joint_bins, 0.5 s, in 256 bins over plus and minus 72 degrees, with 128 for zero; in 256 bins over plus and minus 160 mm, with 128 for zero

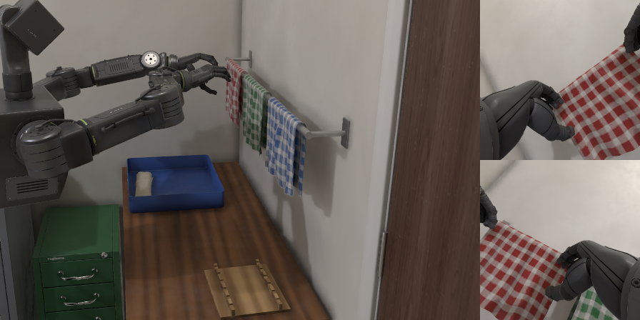R joints 101 -11 -94 67 11 -76 104, 660 173 407, 80 13 -58, 59 -16 79, 44, tips 12 11 105, 18 68 106, 3 67 105, -11 68 102, -23 70 92. L joints 90 62 -79 75 124 -14 -31, 708 348 407, 72 -33 -61, -59 17 -79, 44, tips 12 -11 104, 18 -67 105, 3 -67 105, -11 -68 102, -23 -70 92. Torso joints 702. Base. Camera -103 -1432 781, 44 84 -33, 89 -46 2

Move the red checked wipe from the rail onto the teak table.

122 127 130 121 102 133 128 140 128 128 128 128 128 128 128 128 128 128 128 128 128 128 128 101 114 172 120 141 127 90 137 128 128 128 128 128 128 128 128 128 128 128 128 128 128 128 128 128 128 128
